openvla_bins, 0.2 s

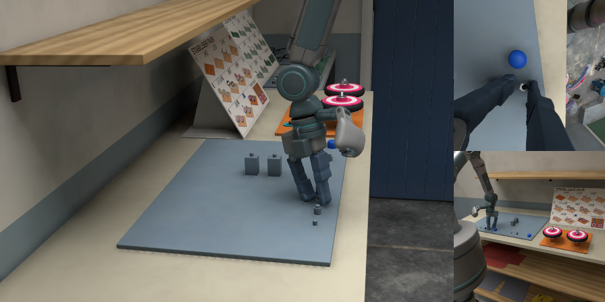R 200 97 1200, 22 96 16, 70 -5 -71, 25. Base. Camera 536, -5 -94 -34

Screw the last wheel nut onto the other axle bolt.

128 131 129 128 128 128 72 128 128 128
